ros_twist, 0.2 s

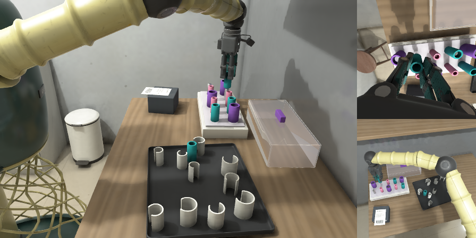R 867 131 167, -1 1 -100, -54 -84 0, 27. Base. Camera 488 -894 526, 15 87 -47, 99 -17 0

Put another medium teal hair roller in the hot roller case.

twist: {linear: {x: -0.003, y: 0.000, z: -0.003}, angular: {x: 0.00, y: 0.00, z: 0.00}}
gripper: {position: 0.017}
cmd_vel: {linear: {x: 0.000, y: 0.000}, angular: {z: 0.00}}
